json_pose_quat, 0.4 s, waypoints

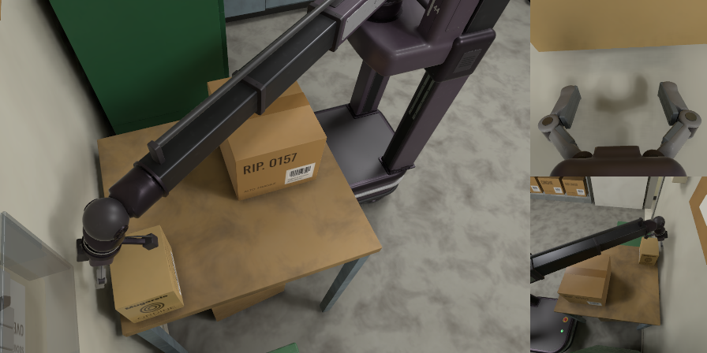R 966 546 174, 39 0 -92, 0 100 0, 70. Camera 737 892 935, -19 -50 -85, -95 32 2
{"arm": {"position": [0.966, 0.546, 0.174], "rotation": [0.200, 0.000, 0.980, -0.002], "gripper": 0.070}}

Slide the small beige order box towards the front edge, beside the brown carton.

{"arm": {"position": [0.975, 0.555, 0.175], "rotation": [0.205, 0.002, 0.979, -0.001]}}
